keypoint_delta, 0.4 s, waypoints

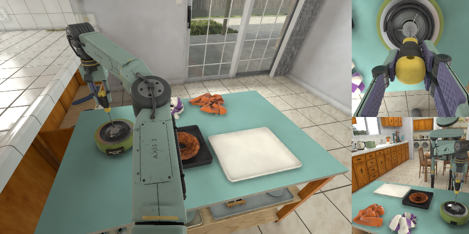R -308 375 572, 0 100 0, -99 0 -12, 31. Base. Head -22 40. Camera 642, 0 64 77, 100 0 0

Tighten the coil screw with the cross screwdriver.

R500513501469499496530499503 B500500500
